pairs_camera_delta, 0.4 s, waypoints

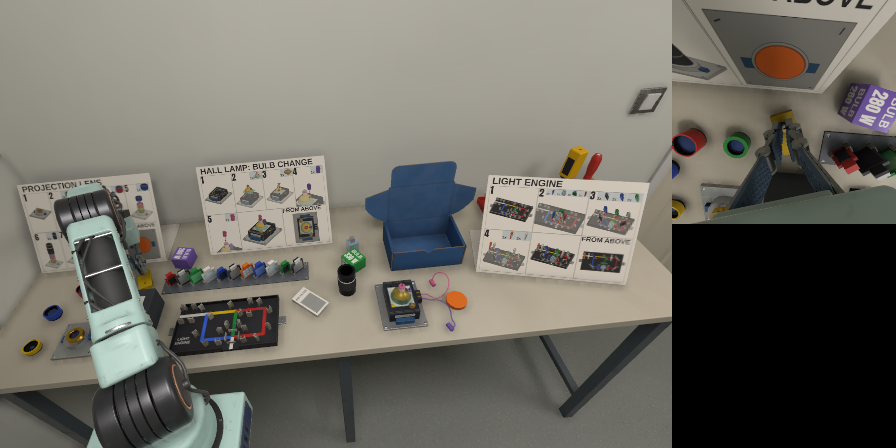R -632 144 1156, 4 74 67, 91 -31 28, 8. Base. Camera 896, -5 -73 -68

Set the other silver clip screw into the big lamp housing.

position x=+47 y=-30 z=-105 rotation rx=-0.3 ry=+0.8 rz=-0.1 grip=-7 | base forward=+0 left=+0 turn_left=+0.0
